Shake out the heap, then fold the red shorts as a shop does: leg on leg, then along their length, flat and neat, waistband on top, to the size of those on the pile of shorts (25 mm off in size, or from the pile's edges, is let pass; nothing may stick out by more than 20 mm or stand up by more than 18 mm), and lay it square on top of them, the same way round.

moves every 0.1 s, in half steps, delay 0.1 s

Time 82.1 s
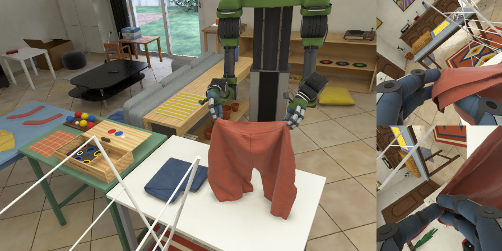C531 R517661525497550413544579544000t500494641i512507644m488506645e546690653 L590661499450531419451567555000t500505642i512493644m488494644e645685601

R501450502e498454496 L501448502e498452496
R499434503e497444493 L499432503e498442492
R500430504e497440493 L500430504e498438490
R500432504e497440495 L500434504e497438495
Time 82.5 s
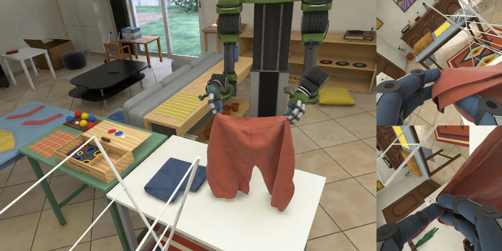C531 R517652525497550413543579544000t500494641i512507644m488506645e546682653 L590652499450530419451567555000t500505642i512493644m488494644e645677600

R502434504e498440496 L502436504e498440496
R501438502e498440496 L501438502e498440496
R501438502e498440496 L501438502e498440496
R501440502e499440498 L501440502e499440498
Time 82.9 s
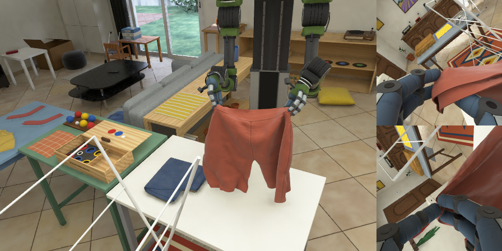C531 R517642525497550413544579544000t500494641i512507644m488506645e546673653 L590643499450531419451567555000t500505642i512493644m488494644e645668600

R499440503e499440498 L501440502e499440498
R500442504e500440500 L502442504e500440500
R500450504e500442504 L502450504e502442504
R502464504e500454504 L502464504e501456506
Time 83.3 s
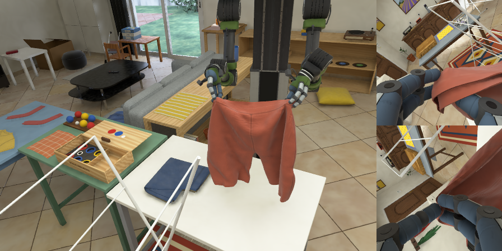C531 R516635525497550413543579544000t500494641i512507644m488506645e545666653 L590635499450531419451567555000t500505642i512493644m488494644e645661600

hold
hold
hold
hold
